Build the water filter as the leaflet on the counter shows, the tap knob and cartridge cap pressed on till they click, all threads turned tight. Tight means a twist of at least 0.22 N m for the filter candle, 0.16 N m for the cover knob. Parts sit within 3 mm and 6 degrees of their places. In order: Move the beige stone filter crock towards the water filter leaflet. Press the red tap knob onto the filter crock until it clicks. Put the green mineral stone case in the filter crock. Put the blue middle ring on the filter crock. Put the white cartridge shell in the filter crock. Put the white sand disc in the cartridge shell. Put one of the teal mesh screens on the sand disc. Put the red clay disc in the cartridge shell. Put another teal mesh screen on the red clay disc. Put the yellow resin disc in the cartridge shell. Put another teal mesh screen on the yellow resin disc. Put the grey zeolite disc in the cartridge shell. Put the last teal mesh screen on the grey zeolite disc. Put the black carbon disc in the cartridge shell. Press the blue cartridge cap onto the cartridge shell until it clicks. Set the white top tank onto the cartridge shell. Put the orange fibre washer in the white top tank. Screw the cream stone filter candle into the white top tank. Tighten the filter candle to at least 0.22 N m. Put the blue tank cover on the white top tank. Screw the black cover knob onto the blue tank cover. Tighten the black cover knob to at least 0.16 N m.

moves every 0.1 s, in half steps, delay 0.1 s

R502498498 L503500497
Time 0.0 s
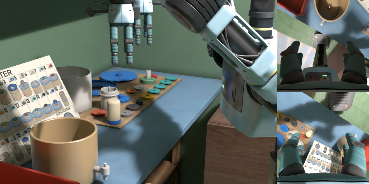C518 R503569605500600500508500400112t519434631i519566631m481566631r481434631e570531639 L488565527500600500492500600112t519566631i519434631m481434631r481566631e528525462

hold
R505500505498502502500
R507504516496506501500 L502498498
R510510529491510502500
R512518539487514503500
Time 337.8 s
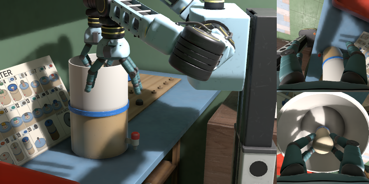C518 R468590585500600500599500484032t519476630i519524630m481524631r481476630e505518650 L483586522500600500401500513112t518566631i519434631m481434631r481566631e529550464

R502502502500644500500
R502502502502644500500
R502502502502644500500
R502502502500644500500
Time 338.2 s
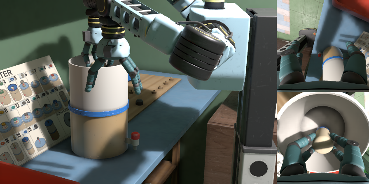C518 R468590584500600500558500418032t519476630i519524630m481524631r481476630e510512645 L483586522500600500401500513112t518566631i519434631m481434631r481566631e529550464

R502502502500644502500
R503502503500644502500
R502502502500638500500
R502502502500600500500
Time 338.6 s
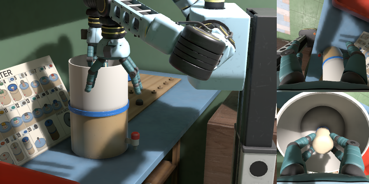C518 R468590584500600500482500402032t519476630i519524630m481524631r481476630e515508639 L483586522500600500401500513112t518566631i519434631m481434631r481566631e529550464

R502502502500558500500
hold
hold
hold
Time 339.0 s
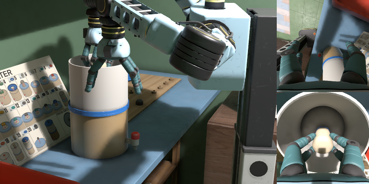C518 R468590584500600500450500413032t519476630i519524630m481524631r481476630e518506635 L483586522500600500401500513112t518566631i519434631m481434631r481566631e529550464

hold
hold
R502500502t500514496i501477491m501477491r501523491
Rt500505499i500492498m500492498r500508498
Rt500499500i500501500m500501500r500499500
Rt500497500i500503500m500503500r500497500
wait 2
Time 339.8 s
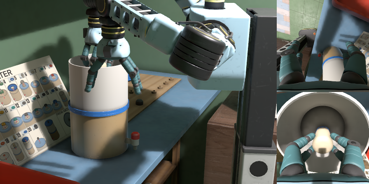C518 R468590584500600500450500414038t519473630i519527631m481527631r481473631e518506635 L483586522500600500401500513112t518566631i519434631m481434631r481566631e529550464

R503498503500492500500m500501500
R503498503500454500500
R503498503500412500500
R503500503500380500500
R502500502500364500500
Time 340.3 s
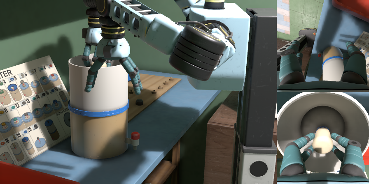C518 R468590584500600500467500405039t519473630i519527630m481528631r481472631e517507637 L483586522500600501401500513112t518566631i519434631m481434631r481566631e529550464

R502500502500358500500
R502498502500358500500
R503498503500358500500
R503498503500358500500e471530528
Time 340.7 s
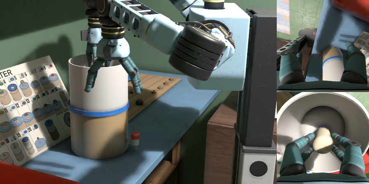C518 R468590584500600500542500409039t519473630i519527630m481528631r481472630e511511644 L483586522500600501401500513112t518566631i519434631m481434631r481566631e529550464

R503500503500356500500
R502500502500356500500
R502500502500356500500
R502500502500358500500
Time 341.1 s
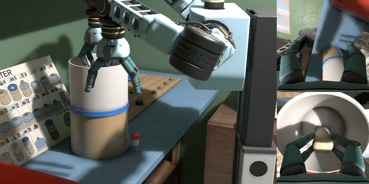C518 R468590585500600500594500467039t519473630i519527630m481528631r481472630e507516648 L483586522500600501401500513112t518566631i519434631m481434631r481566631e530550464

R503498503500358500500i500501500m500501500e478532518
R504498501500358500500
R504498501500356500500
R502500500500356500500
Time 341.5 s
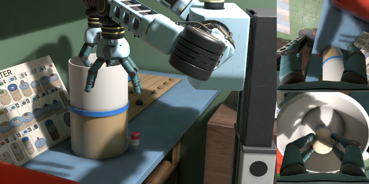C518 R468590585500600500590500544039t519473630i519528630m481528631r481472630e503521652 L483586522500600500401500513112t518566631i519434631m481434631r481566631e530550464

R502500502500356500500
R503500503500356500500e484528509
R503500503500358500500
R503498503500358500500r500499500
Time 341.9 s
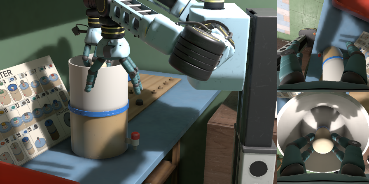C518 R468590585500600500531499595040t519473630i519528630m481529631r481472630e500527654 L483586522500600500401500513112t518566631i519434631m481434631r481566631e530550464

R503500503500356498500
R503498503500356498500
R502500502500356500500e489526506
R502498502498356500500
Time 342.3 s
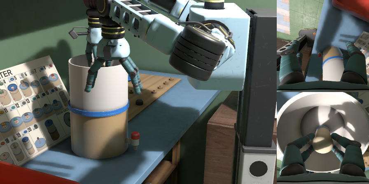C518 R468590585500600501454499589040t519473630i519528630m481529631r481471630e497531655 L483586522500600501401500513112t518566631i519434631m481434631r481566631e530550464

R503500503498356500500t500499500
R503498503500364500500
R503500503500402500500t500499500
R502500502500444500500t500499500
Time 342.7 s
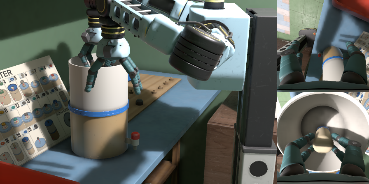C518 R468590585500600500405500530040t519472630i519528630m481529631r481471630e496535656 L483586522500600500401500513112t518566631i519434631m481434631r481566631e530550464

R502500500t500499500
Rt499503501i500496500m500496500r500504500
hold
Rm500496500
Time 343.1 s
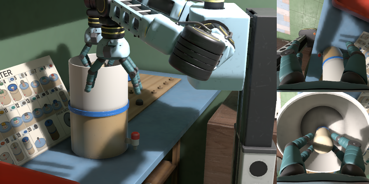C518 R468590585500600500400500506040t519472630i519528630m481528631r481472630e495537656 L483586522500600500401500513112t518566631i519434631m481434631r481566631e530550464

Rt500504500i500501500m500501500r500499500
Rt500507499i500489498m500489498r500511498
Rt500514496i500477493m500476493r500523493
Rt500514495i500475492m500474491r500524492
R503500503i500478493m500477492r500521493
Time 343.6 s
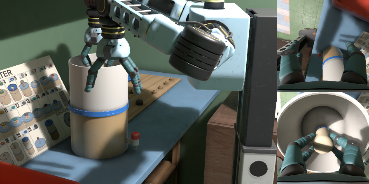C518 R468590585500600500400500506033t518476631i519525631m481525631r481476630e495537656 L483586522500600500401500513112t518566631i519434631m481434631r481566631e530550464

R503502503500508500500
R503502503500544500500
R503502503500588500500e505484495
R503502503500620500500t500515495i500476491m500475490r500524491
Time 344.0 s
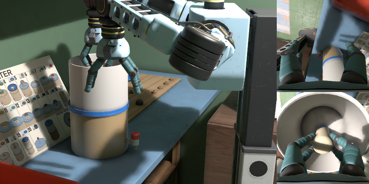C518 R468590585500600500401500517032t519476630i519524631m481525631r481476630e495537656 L483586522500600500401500513112t518566631i519434631m481434631r481566631e530550464

R503502503500636500500t500517494i500473489m500472488r500527489
R503502503500642500500t500519493i500470487m500469486r500530487
R503502503500644500500m500470487e512474492
R503502503500644502500
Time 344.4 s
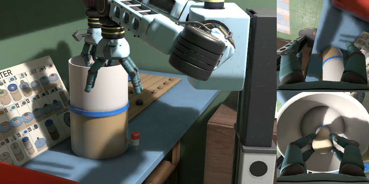C518 R468590585500600501438500579031t519477630i519524630m481524630r481476630e497533656 L483586522500600500401500513112t518566631i519434631m481434631r481566631e530550464

R503502503500644502500
R503502503500644502500
R503502503500644500500e515470489
R503502503500644500500
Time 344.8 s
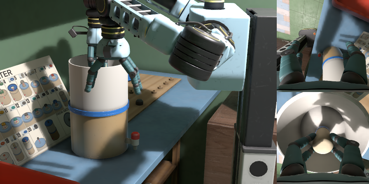C518 R468590585500600500513500599031t519477630i519524630m481524630r481476630e499529655 L483586522500600500401500513112t518566631i519434631m481434631r481566631e529550464

R503502503500644500500
R503502503500644502500
R503502503500642502500
R503502503500642502500e521468480
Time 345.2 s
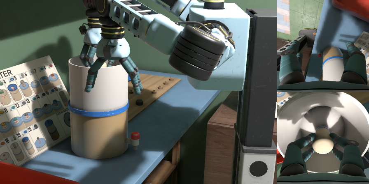C518 R468590585501600500580500560031t519477630i519524630m481524630r481476630e501524653 L483586522500600500401500513112t518566631i519434631m481434631r481566631e530550464

R503502503500642500500
R503502503500644500500
R503502503500644500500
R503502503502644500500
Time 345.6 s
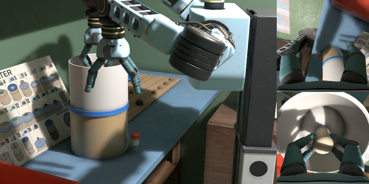C518 R468590585500600499599499485031t519477630i519524630m481524630r481476630e505519650 L483586522500600500401500513112t518566631i519434631m481434631r481566631e529550464

R503502503502644500500e528466465
R503502503502642500500
R503502503500642502500
R502502502500642502500
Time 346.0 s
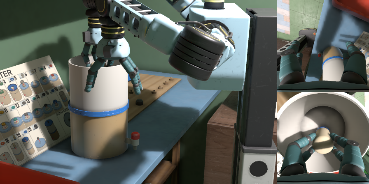C518 R468591584500600500558500419031t519477630i519524630m481524630r481476630e509513646 L483586522500600500401500513112t518566631i519434631m481434631r481566631e529550464

R502502502500644500500
R502502502500644500500
R502502502500636500500
R502502502500600500500
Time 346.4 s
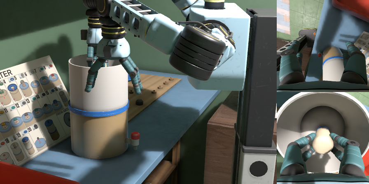C518 R468591584500600499483499401031t519477630i519524630m481524630r481476630e514509640 L483586522500600500401500513112t518566631i519434631m481434631r481566631e529550464

hold
hold
hold
hold
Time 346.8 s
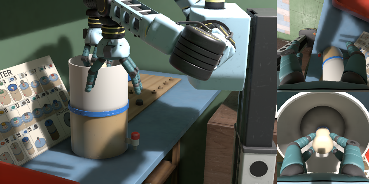C518 R468591584500600499451499413031t519477630i519524630m481524630r481476630e517507637 L483586522500600500401500513112t518566631i519434631m481434631r481566631e529550464

hold
R502500502t499521492i501466484m501466484r501534484
Rt499516494i501473489m501473489r501527489
Rt500506499i500490498m500490498r500509498
Rt500499500i500501500m500501500r500499500
Rt500497500i500503500m500503500r500497500
R503500503i500503500m500503500
hold
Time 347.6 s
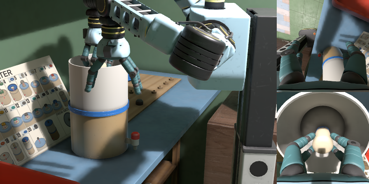C518 R468591584500600500451500413037t520474630i519526631m481526631r481473630e517507636 L483586522500600500401500513112t518566631i519434631m481434631r481566631e529550464

R503498503500492500500r500499500
R503498503500456500500
R503498503500414500500
R502500502500380500500
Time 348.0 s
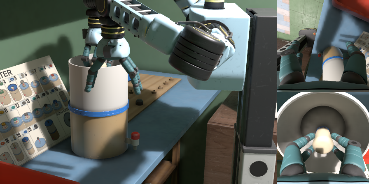C518 R468591585500600500462500408039t519473630i519528631m481528631r481473630e517507637 L483586522500600501401500513112t518566631i519434631m481434631r481566631e529550464

R502500502500364500500
R502500502500358500500
R502498500500356500500
R504498501500356500500e471530528
